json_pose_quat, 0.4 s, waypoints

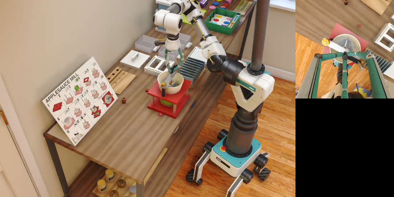R 332 -356 1034, 0 2 -100, -95 -30 -1, 15, tips 0 -12 198, 12 8 199, -14 8 199. Base. Camera 1375 553 2119, -50 -53 -69, -73 69 0
{"arm": {"position": [0.332, -0.356, 1.034], "rotation": [0.008, -0.807, 0.591, 0.005], "gripper": 0.015, "thumb": [0.000, -0.012, 0.198], "index": [0.012, 0.008, 0.199], "middle": [-0.014, 0.008, 0.199]}, "base": [0.000, 0.000, 0.000]}

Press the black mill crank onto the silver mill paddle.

{"arm": {"position": [0.334, -0.357, 1.021], "rotation": [0.002, -0.799, 0.601, -0.003], "gripper": 0.000, "thumb": [0.000, -0.002, 0.195], "index": [-0.004, -0.001, 0.193], "middle": [0.003, -0.002, 0.192]}}
